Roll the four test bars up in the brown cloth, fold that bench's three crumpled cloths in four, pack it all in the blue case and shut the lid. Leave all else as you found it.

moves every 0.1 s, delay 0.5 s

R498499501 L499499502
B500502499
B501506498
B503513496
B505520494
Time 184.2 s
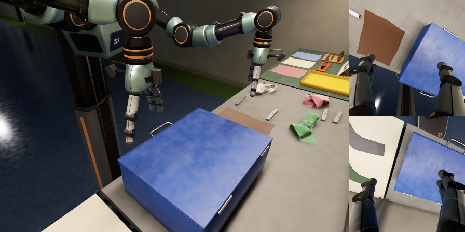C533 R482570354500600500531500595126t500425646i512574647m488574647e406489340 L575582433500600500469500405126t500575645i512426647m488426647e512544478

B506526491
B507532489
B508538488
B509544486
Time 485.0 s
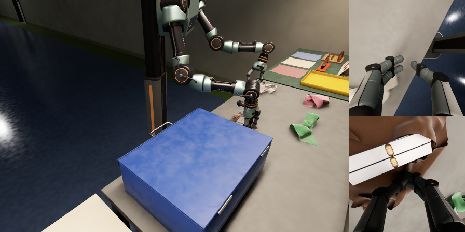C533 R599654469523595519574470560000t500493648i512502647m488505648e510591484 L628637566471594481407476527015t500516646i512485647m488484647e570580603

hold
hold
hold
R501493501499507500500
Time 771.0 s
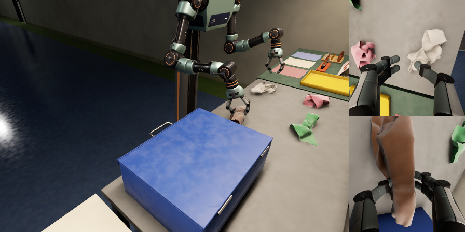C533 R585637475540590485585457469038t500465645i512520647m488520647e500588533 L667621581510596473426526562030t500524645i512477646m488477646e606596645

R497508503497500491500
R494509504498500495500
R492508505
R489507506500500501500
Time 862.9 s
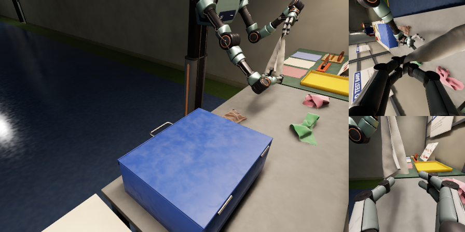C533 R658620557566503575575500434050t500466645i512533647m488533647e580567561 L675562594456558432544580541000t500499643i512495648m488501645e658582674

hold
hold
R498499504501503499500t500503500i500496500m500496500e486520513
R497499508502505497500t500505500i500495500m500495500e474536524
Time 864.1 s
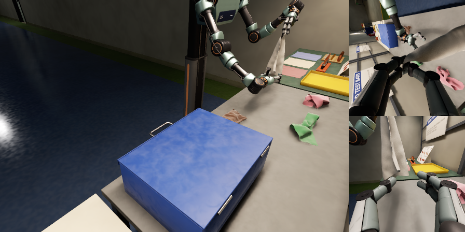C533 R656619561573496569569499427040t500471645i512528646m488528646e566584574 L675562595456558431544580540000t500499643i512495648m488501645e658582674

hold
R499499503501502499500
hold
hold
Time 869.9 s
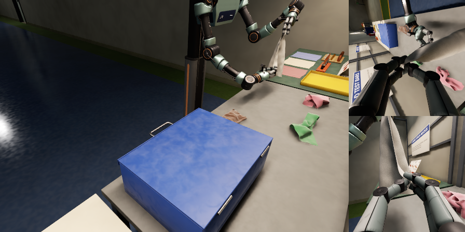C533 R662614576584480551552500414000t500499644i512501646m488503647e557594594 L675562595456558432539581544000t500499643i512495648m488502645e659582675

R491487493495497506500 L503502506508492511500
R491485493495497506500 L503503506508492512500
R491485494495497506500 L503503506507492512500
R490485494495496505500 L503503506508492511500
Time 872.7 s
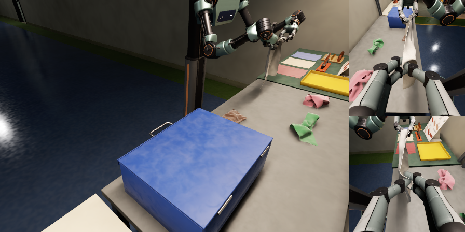C533 R643575562556553564575500434000t500500643i512503647m488503647e557584569 L680575604443550435425500566000t500498642i512496647m488502645e662584689

hold
hold
hold
hold
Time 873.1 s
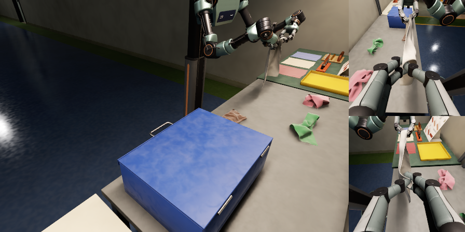C533 R643575562556553564575500434000t500500643i512503647m488503647e557584569 L680575604443550435425500566000t500498642i512496647m488502645e662584689

hold
hold
hold
hold
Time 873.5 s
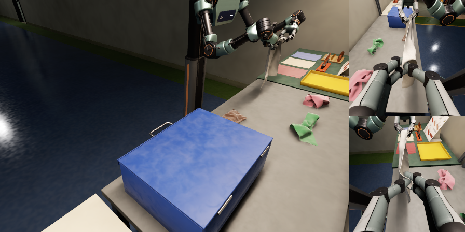C533 R643575562556553564575500434000t500500643i512503647m488503647e557584569 L680575604443550435425500566000t500498642i512496647m488502645e662584689

hold
hold
hold
hold
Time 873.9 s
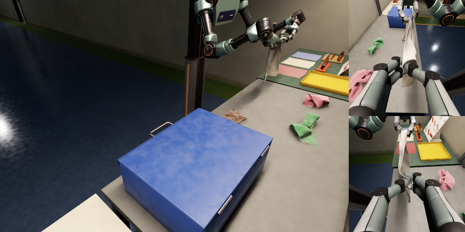C533 R643575562556553564575500434000t500500643i512503647m488503647e557584569 L680575604443550435425500566000t500498642i512496647m488502645e662584689

hold
hold
hold
hold
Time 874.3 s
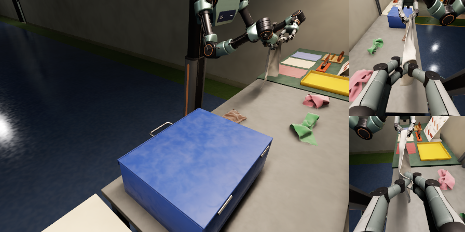C533 R643575562556553564575500434000t500500643i512503647m488503647e557584569 L680575604443550435425500566000t500498642i512496647m488502645e662584689

hold
hold
hold
hold
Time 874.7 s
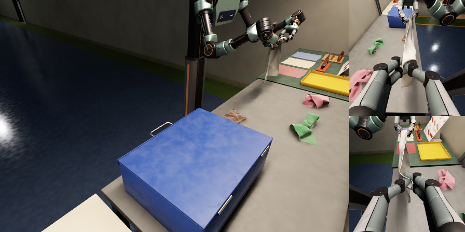C533 R643575562556553564575500434000t500500643i512503647m488503647e557584569 L680575604443550435425500566000t500498642i512496647m488502645e662584689

hold
hold
hold
hold
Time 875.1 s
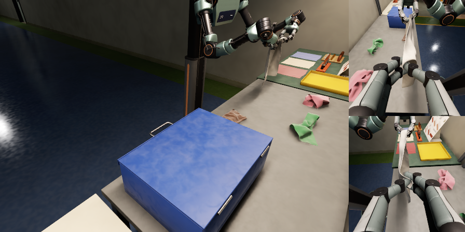C533 R643575562556553564575500434000t500500643i512503647m488503647e557584569 L680575604443550435425500566000t500498642i512496647m488502645e662584689

hold
hold
hold
hold
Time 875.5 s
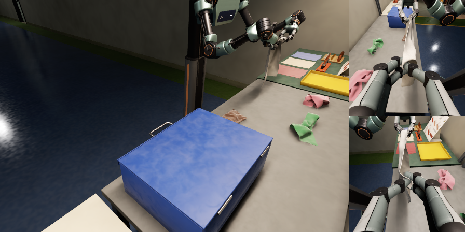C533 R643575562556553564575500434000t500500643i512503647m488503647e557584569 L680575604443550435425500566000t500498642i512496647m488502645e662584689

R492500518502500502500 L492500518502499503500
R485502535505500504500 L485502536504499505500
R481502545505500504500 L481503546504500505500
R480502545505500504500 L481502546504500505500
R481503543506500504500 L482503543505500506500
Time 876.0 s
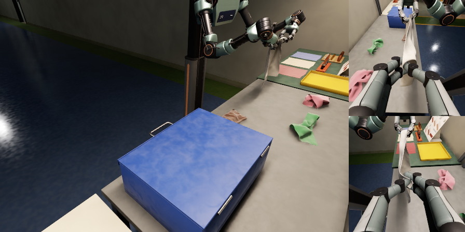C533 R643575562556553564575500434000t500500643i512503647m488503647e557584569 L680575604443550435425500566000t500498642i512496647m488502645e662584689

R482504540507500505500 L482504541505500507500
R480507537507500506500 L480507537506501507500
R477510533507499507500 L477510533507501508500
R473514529508499509500 L474514530508500510500
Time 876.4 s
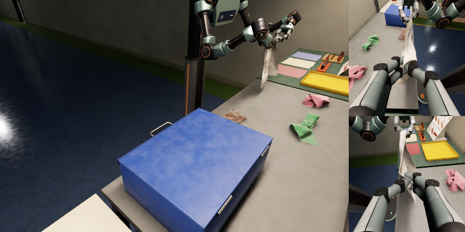C533 R637576576554552567575507434000t500500643i512503647m488503647e552590579 L674576618440550437425493566000t500498642i512496647m488502645e661584710

R472517525509500510500 L473516526509500510500
R473520522509500510500 L473519523508500509500
R477522519507499508500 L476522519507501508500
R484527513503499504500 L484528514505501504500
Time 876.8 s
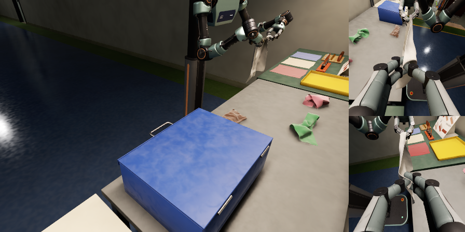C533 R629579592550550571573519435000t500500643i512502647m488503647e546595592 L666579635436549441426481565000t500498642i512496647m488502645e661576733

R490534508499499501500 L491534508502501499500
R495537503496499499500 L495537504500501495500
R497540502494499498500 L496539502499501494500
R497540502493499498500 L497539501499501493500
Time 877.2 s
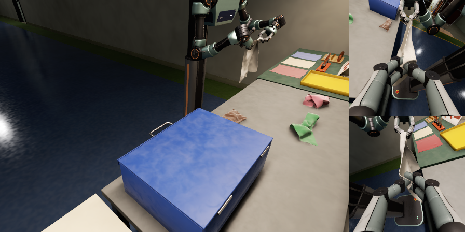C533 R618586603543547577570537438000t500500643i512502647m488503647e536596601 L655586645430547446430464561000t500498642i512496646m488502645e656571745

R497539501493499498500 L498538501498501493500
R499537499493499497500 L500537499498501493500
R503532497493499497500 L503533496498501493500
R510525491493499496500 L510525490497501492500
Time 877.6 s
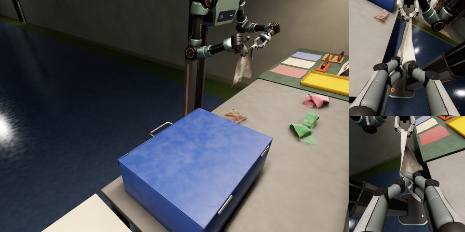C533 R615601606542549576570536438000t500500643i512502647m488503647e531597609 L652601648430549449430464561000t500498642i512496647m488502645e647578743

R517519484492500495500 L517519484496500491500
R522514480492500494500 L522514480495500491500
R523512479492500494500 L523512479495500491500
R523511479492500494500 L523511479495500490500
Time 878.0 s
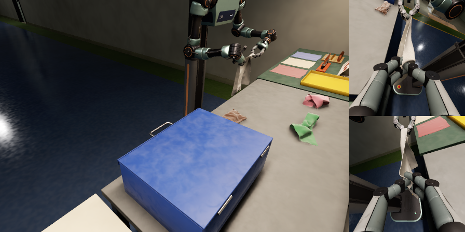C533 R615617606543554572572527437000t500500643i512502646m488503647e530596615 L652617648434554448428472563000t500498642i512496647m488502645e639584738

R522511479492500495500 L522510479496500491500
R521511480492500495500 L521510479496500492500
R522510480493500496500 L522510480497500493500
R521509481 L522510481499500495500
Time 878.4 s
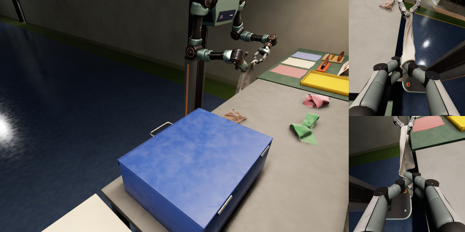C533 R623626599547558567574515435000t500500643i512501646m488503647e536597611 L660626642440558445426484565000t500499642i512496647m488502645e639589728

R521508482497500500500t500525483 L521509481501500497500i500526485
R520509482497500501500 L520508481501500497500
R520508482497500501500 L520508482501499497500
R519508483498501501500 L519508483502499498500
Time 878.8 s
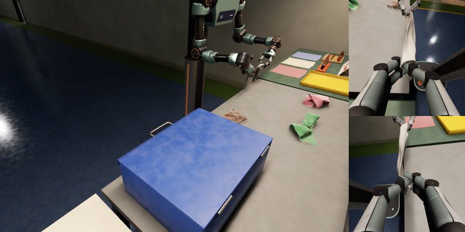C533 R633631590551561561575502434000t500500643i512501646m488503647e544597606 L670631632446561442425497566000t500499643i512496647m488502645e642591718

R519508482498501502500 L519508483502500498500
R519508482498500502500 L519508482502500498500
R519507483498500501500 L518508483502500498500
R511505490 L511504489
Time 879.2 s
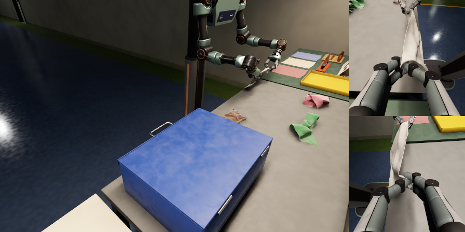C533 R642635582550564558576500435000t500500643i512501646m488503647e553595600 L679635624449563442425500566000t500499643i512496647m488502645e647592706

R503501497
R498499501499500500500
L498498502500500498500
L499499501
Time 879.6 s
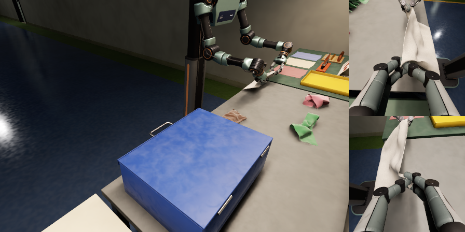C533 R651639575549566557575501434000t500500643i512501646m488503647e563592592 L688639617450566444425499566000t500499643i512496647m488502645e653589694

hold
hold
hold
hold
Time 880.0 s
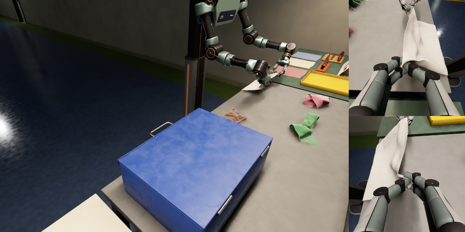C533 R653640573549567556575500434000t500500643i512501646m488503647e564591592 L690640615450567444425499566000t500499643i512496647m488502645e654589693

L498498500
hold
L499499500
hold
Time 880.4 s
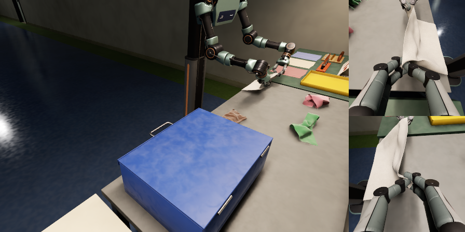C533 R653640573549567556575500434000t500500643i512501646m488503647e564591592 L690640615451567444425500566000t500499643i512496647m488502645e654589693

hold
hold
hold
hold
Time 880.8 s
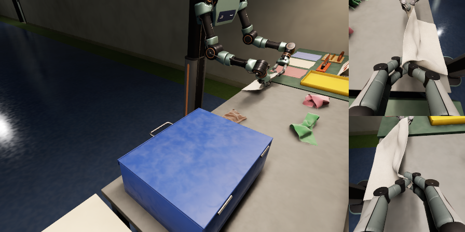C533 R653640573549567556575500434000t500500643i512501646m488503647e564591592 L689640615451567444425500566000t500499643i512496647m488502645e654589693

hold
hold
hold
hold
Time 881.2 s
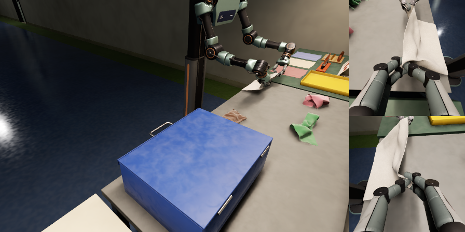C533 R653640573549567556575500434000t500500643i512501646m488503647e564591592 L690640615451567444425500566000t500499643i512496647m488502645e654589693

hold
R505501495498500499500 L505501495499500499500
R512504489497500499500 L511503489499500497500
R516505486497500499500 L515505486499500496500
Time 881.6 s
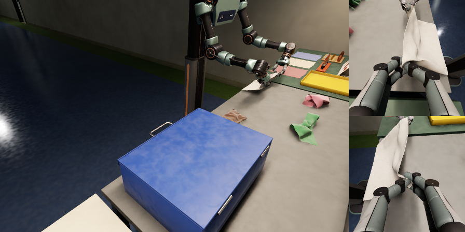C533 R653640573549567556575500434000t500500643i512501646m488503647e564591592 L690640615451567444425500566000t500499643i512496647m488502645e654589693

R515505486497500499500 L515505486499500496500
R514505487496500498500 L514505487499500496500
R513504489496500498500 L512504488499500496500
R507501494 L507502493
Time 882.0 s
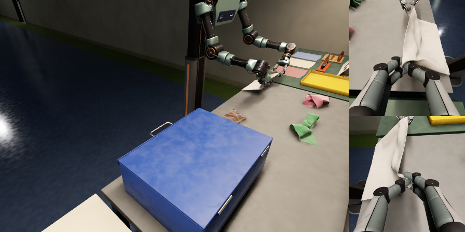C533 R655641571550567555575498434000t500500643i512501646m488503647e566590590 L692641613452567444425502566000t500499643i512496647m488502645e655587690

R502499498
hold
hold
hold
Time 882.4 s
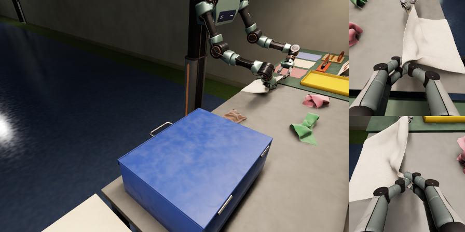C533 R662644565551569552575494434000t500500643i512501646m488503647e572586585 L698643607455569443425506566000t500499643i512496647m488502645e660584684

hold
hold
hold
hold
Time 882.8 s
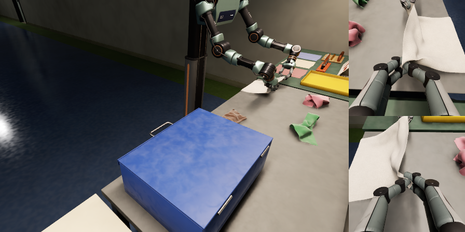C533 R663644564551569551575493435000t500500643i512501646m488503647e573586585 L699644606456569443425507566000t500499643i512496647m488502645e661583683

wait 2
R504500496497500498500 L505500496498500497500
R510501491495500496500 L510501491497500494500
R513502489494500496500 L512501488496500493500
R512502489494501496500 L512501489496500494500
R507501493496501497500 L508501494498499496500
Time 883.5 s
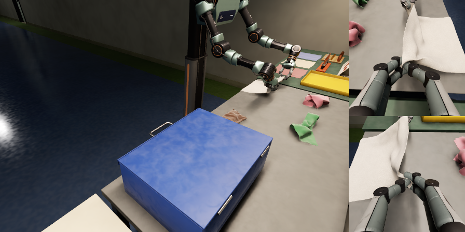C533 R663644564551569551575493434000t500500643i512501646m488503647e573586585 L699644606456569443425507566000t500499643i512496647m488502645e660583683

hold
L498499501
hold
hold
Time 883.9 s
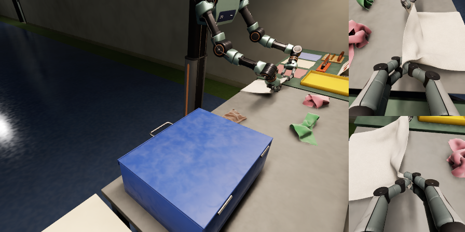C533 R668645560555570546574485435000t500500643i512501646m488503647e576583583 L704645602461569439426516565000t500499643i512495647m488502645e663581679

hold
hold
hold
R493492506499500498500 L493492506498500499500
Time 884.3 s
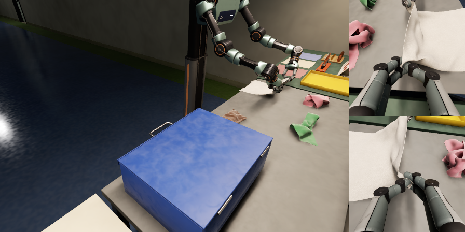C533 R668645559556570545574483435000t500500643i512501646m488503647e576583582 L705645601463570439426517565000t500499643i512495647m488502645e663581679

R487485511498499497500 L487485512497501498500
R483482515498499496500 L483482516496501497500
R483482515498500495500 L482482515496500497500
R482485516498500495500 L482485515495500497500
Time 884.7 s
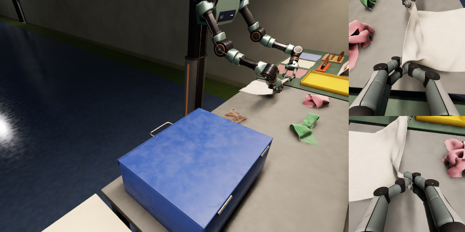C533 R668645559556570545574483435000t500500643i512501646m488503647e576583582 L705645601463570439426517565000t500499643i512495647m488502645e663580679

R481487516497499494500 L482487516494501497500
R481489517497499493500 L480489517494501496500
R479490518497499493500 L479490518493501495500
R478492519496499492500 L478491519492501495500
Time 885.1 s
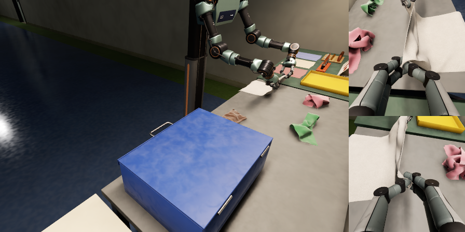C533 R663639564559568543573477436000t500500643i512501646m488503647e567590590 L699639606465568436427523564000t500499643i512496647m488502645e655587690

R477494519496499492500 L477494519492501495500
R478498519496499492500 L477498519492501495500
R478501519495499491500 L477501520492501494500
R478504519494499491500 L479503519492501494500
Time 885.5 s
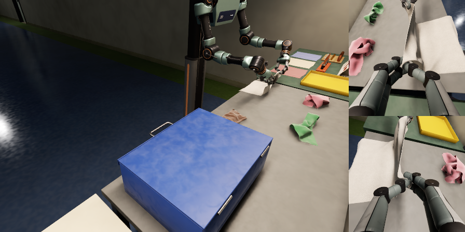C533 R655634571565564541571468438000t500501643i512501646m488503647e556595600 L692634613469565430429533562000t500499643i512496648m488502645e647592703

R478506518494499491500 L479505518492501494500
R480509517495499492500 L480509517492501494500
R482512515495500493500 L482512516493501494500
R483514514495500493500m500474484 L483514514494500494500
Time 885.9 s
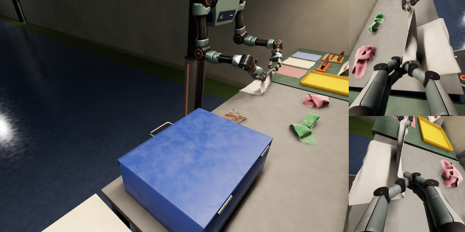C533 R646633579572559537567455441000t500501643i512501646m488503647e544597610 L682633621473559424433545559000t500499643i512495648m488502645e638592718

R484516514495500493500 L484516513495500494500
R484516514495500494500 L484516514495500494500
R484515513495500494500 L485514513495500494500
R489509509 L490509509496500496500
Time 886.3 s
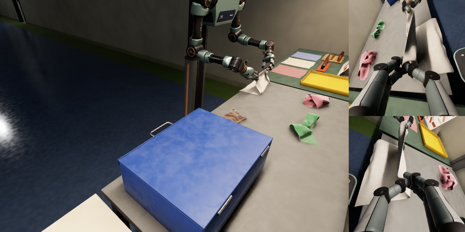C533 R638636586578553533562444446000t500501643i512501646m488503647e533596619 L675636628477553418438557554000t500499643i512495648m488502645e630591729

L495503503
L499500500
hold
hold
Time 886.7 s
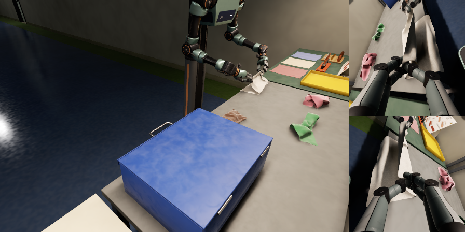C533 R631643592582548530557434450000t500501643i512500646m488503647e525594625 L668643634481549415443565550000t500499643i512495648m488502645e623589734

hold
hold
hold
R505485494503499503500 L504486494503501504500
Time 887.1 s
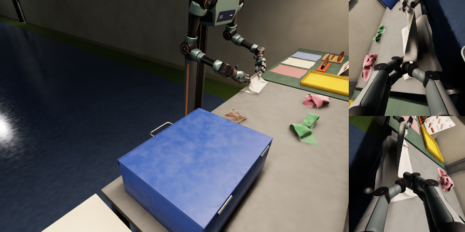C533 R630644592583548529556433451000t500501643i512500646m488503647e524594626 L667644634482547414444567549000t500499643i512496648m488502645e622589734

R510471488507499506500 L509473488505501509500
R513464484510499507500 L513466484506501511500
R513464484511498508500 L513466484506502511500
R513463485511498508500 L512466484507502511500
